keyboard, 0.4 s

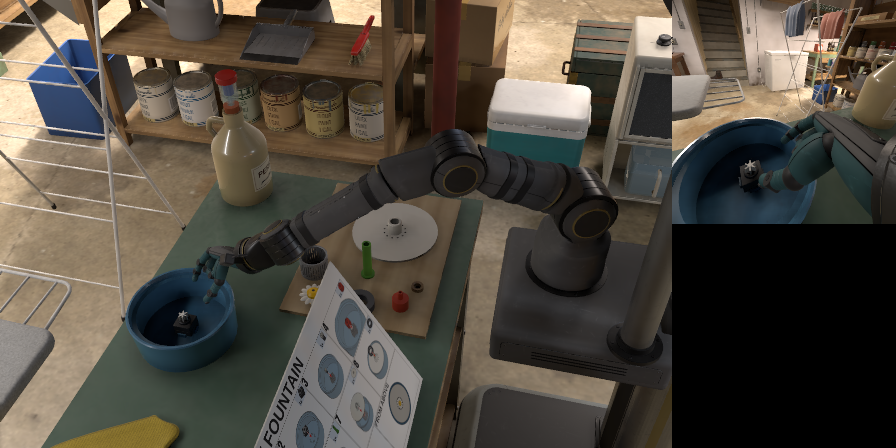R -311 965 914, -59 75 -31, -47 -1 88, 33, tips 13 7 105, 13 69 106, 6 36 59. Base. Camera 1063, -4 67 74, 100 6 0

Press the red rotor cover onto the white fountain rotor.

> d78 r22 w40 e11 z6 thumb -1 3 0 middle 0 0 1
